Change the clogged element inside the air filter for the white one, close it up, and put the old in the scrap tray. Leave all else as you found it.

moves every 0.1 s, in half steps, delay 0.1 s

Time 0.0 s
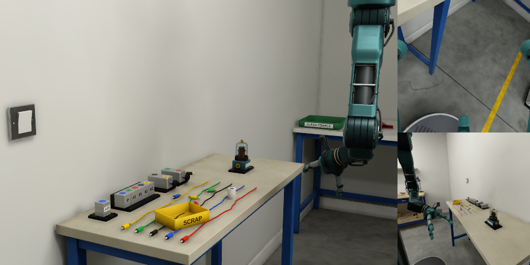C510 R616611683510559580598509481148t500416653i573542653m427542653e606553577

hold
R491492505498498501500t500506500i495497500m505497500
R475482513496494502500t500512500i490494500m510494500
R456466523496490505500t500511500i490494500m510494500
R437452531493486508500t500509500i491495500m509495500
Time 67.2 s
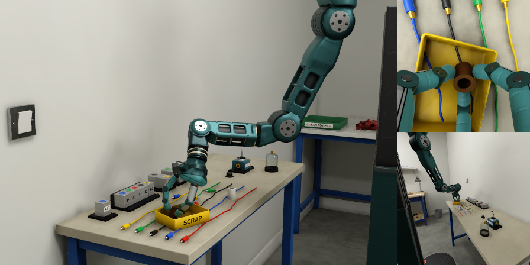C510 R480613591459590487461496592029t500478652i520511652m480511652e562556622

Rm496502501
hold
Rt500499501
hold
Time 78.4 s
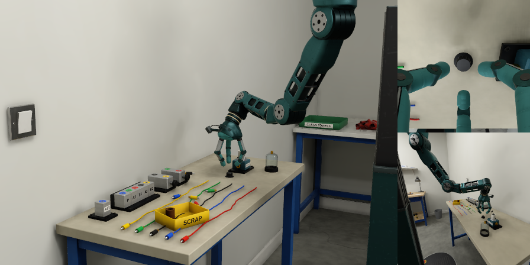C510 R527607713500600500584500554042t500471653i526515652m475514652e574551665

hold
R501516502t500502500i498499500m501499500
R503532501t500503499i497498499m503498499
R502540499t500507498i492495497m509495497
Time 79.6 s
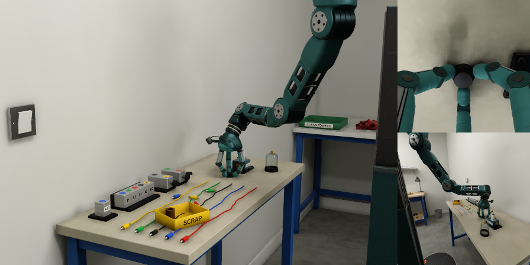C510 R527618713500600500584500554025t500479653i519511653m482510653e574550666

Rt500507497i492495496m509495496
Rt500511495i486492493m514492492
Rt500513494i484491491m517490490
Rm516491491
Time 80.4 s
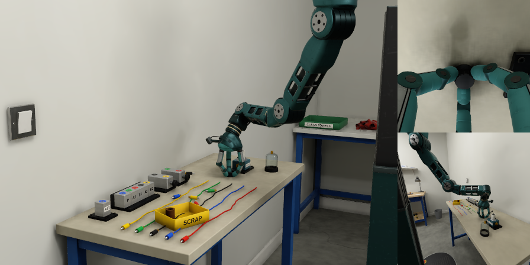C510 R527618713500600500584500554020t500483651i517510652m484509652e574550666

R500426500500494500500
R502412504500492500500
R509416518500490500500
R519428535500490500500
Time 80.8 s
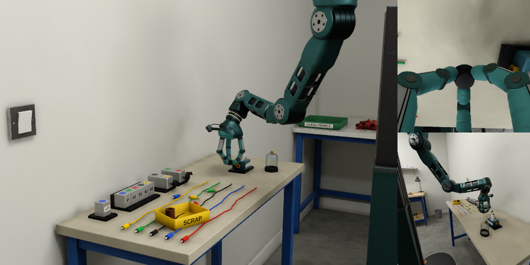C510 R528601714500600500581500558020t500483651i517510652m484509652e574549667

R531456554499490498500
R540480572499492498500
R543494577499492498500
R540498572500492500500
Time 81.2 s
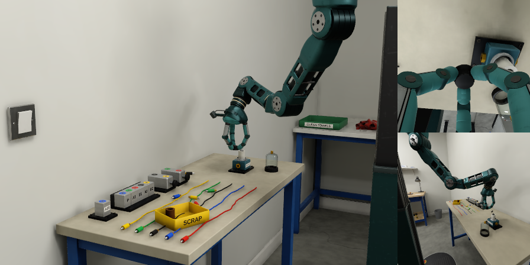C510 R535593727500600500577500564020t500483651i517510652m484509652e574541679

R530498557500494500500
R522498541
R511500521502498499500
R503500505
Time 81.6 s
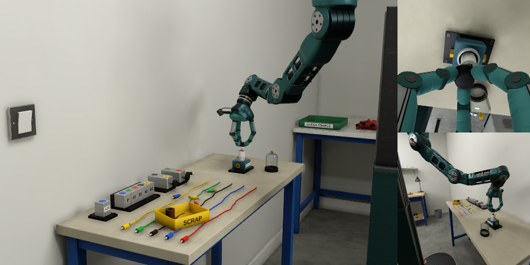C510 R541593738500600500575500567020t500483651i517510652m484509652e575534687

hold
hold
R499512498i483491491m517492491
R500522500i483491491m517492491
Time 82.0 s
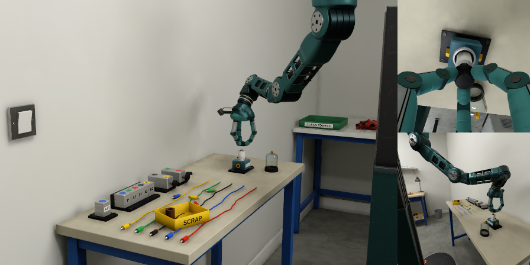C510 R541593738500600500574500567020t500483651i517510652m484509652e575534687

R500524500i483491491m517492491
R500518500i483491491m517492491
Ri483491491m517492491
R499502498t500510496i483491491m517492491
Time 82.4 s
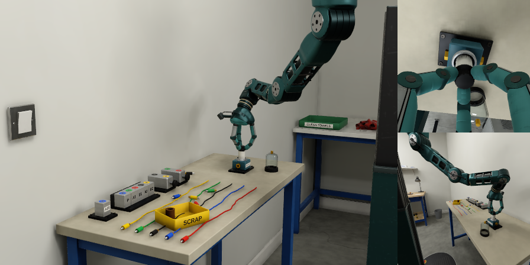C510 R541598738500600500574499567020t500482652i517510652m484509652e575534687

Rt500511495i483491491m517492491
Ri483491491m517492491
R499502498498508501500i483491491m517492491
R499502498498546501500i483491491m517492491
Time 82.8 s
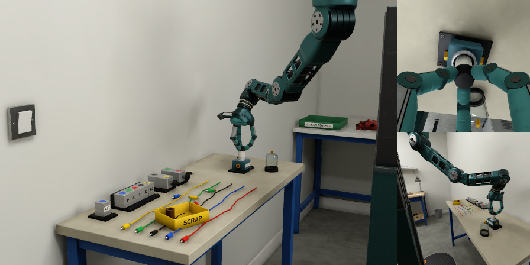C510 R541598738500600500576499565020t500482652i517510652m484509652e575534687

R499502498501588502500i483491491m517492491
R499502498501608502500i483491491m517492491
R500502500501612502500i483491491m517492491
R502502499501614502500i483491491m517492491
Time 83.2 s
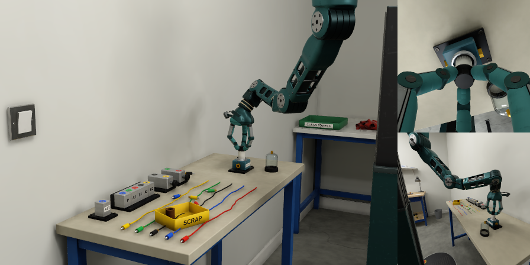C510 R541598738501600500600499499020t500482652i517510652m484509652e579546676

R501502497501614502500t500508497i487493494m513494494
R501502497501612502500t500503499i496498498m504498498
R501502497501598502500t500499500i501500500m499500500
R502502499500522500500i501501500m498501500
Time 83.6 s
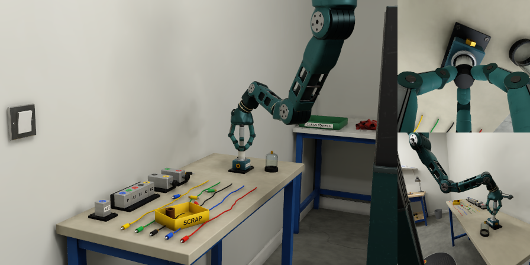C510 R541598738500600500570500428021t500481652i517510652m484509652e579552666

R502502499500438500500t500499499i502501500m498501500
R501500502500398500500t500499499i502501500m497502500
R501498502500388500500t500496499i504503500m495503500
R499498503500388500500t500494500
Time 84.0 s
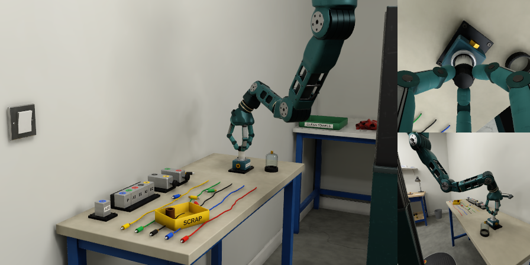C510 R541598738501600500598499482027t500478652i520511652m481511652e580548673

R499496503501388502500t500501501i498499501m502499501
R499496503500388500500t500503501
R499498503498396501500i496498500
R498498501498436501500t500505500i496497500m504498500
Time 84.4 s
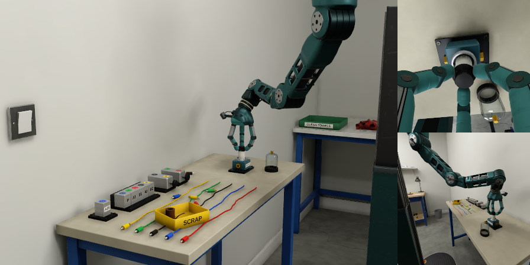C510 R541597738500600500581500559026t500479653i518511653m482510653e576535686

R500498500500484500500t500505498i493496497m507496497
R502500499502542499500t500509496i488493494m513493493
R500500500500588500500t500512494i484491491m517490490
R500500500500608500500
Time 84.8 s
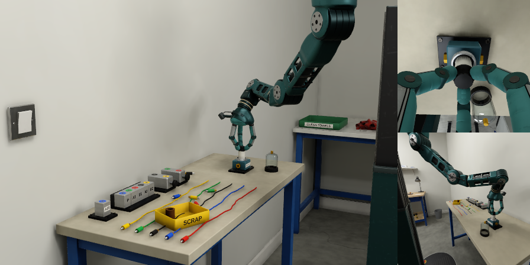C510 R541598738500600500592500539020t500482652i516509652m484509652e578539682

R500500500501612502500
R502498499501612502500
R499500498500612500500t500508496i489493494m512493493
R499500498500612500500t500503499i496498498m504498498
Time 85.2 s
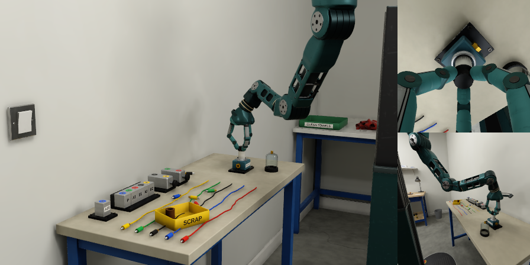C510 R541598738501600500591499458020t500482652i516509652m484509652e580549670

R499498498503596501500t500499500i501500500m499500500
R499498498501520502500t500499500i501501500m499501500
R499500498500436500500t500498500i502501500m498501500
R502500499499396498500t500498500i502501500m498501500
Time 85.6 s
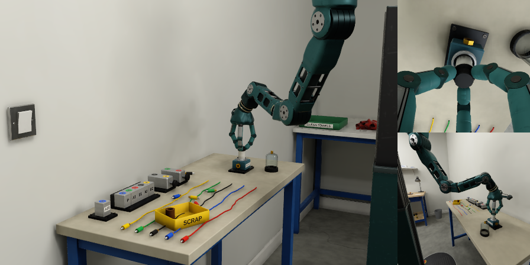C510 R541597738500600500582500443024t500480652i518510652m483510652e580551668

R501500502500388500500t500495500i504503500m495503500
R499500503498388501500t500495500
R500500500500388500500t500502500i497498500m503498500
R500500500500388500500i496498500m504498500
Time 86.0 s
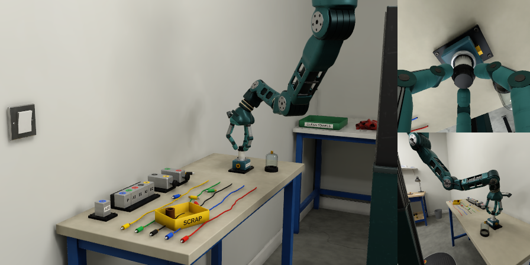C510 R541597738501600500597499523032t500475652i521512652m479512653e579542679

R500500500498396501500
R498498501498436501500t500504500i497498500m503498500
R498498501500484500500t500502499i496498498m503498498
R500500500500542500500t500505498i492495496m509495496
